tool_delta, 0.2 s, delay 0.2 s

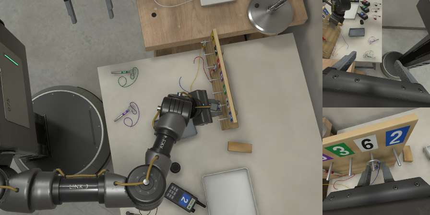R 200 1230 229, 70 70 12, 18 -1 -98, 30. L -211 1061 488, 16 68 -72, -99 16 -7, 110. Camera 2141, 0 98 18, 100 0 0

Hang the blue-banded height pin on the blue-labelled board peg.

R500500506501500501470 L501500500
